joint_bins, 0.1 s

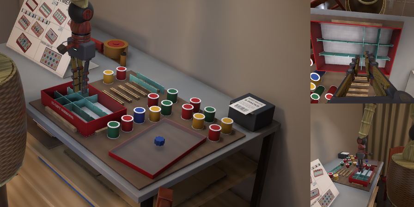R joints 10 13 45 108 0 14 -10, 433 -71 94, 0 0 -100, 2 100 0, 16. Torso joints 331. Base. Camera -626 -1236 913, 69 54 -49, 64 -76 7

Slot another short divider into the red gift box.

128 131 126 123 128 132 113 31 128 128 128 128
